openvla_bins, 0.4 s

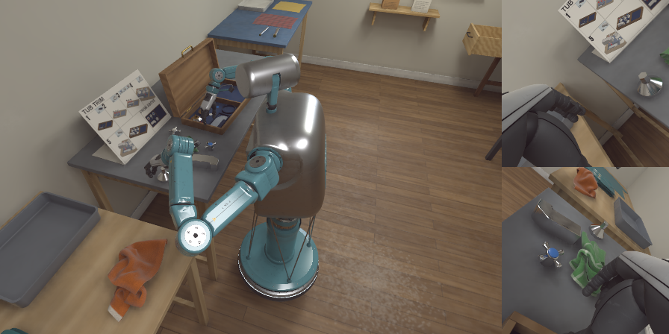R -212 -243 1560, -2 72 70, -54 58 -61, 36, tips 15 12 124, 15 82 125, 6 43 74. L -309 40 1109, -1 72 69, 92 28 -28, 96, tips 15 12 123, 21 -106 124, 4 -106 125. Base. Camera 1824, 1 -72 -69

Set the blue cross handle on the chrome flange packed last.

135 174 76 130 92 94 95 128 128 128 128 128 128 128 128 128 128 128 128 128 128 128 255 128 128 128 128 128 128 128 128 128 128 128 128
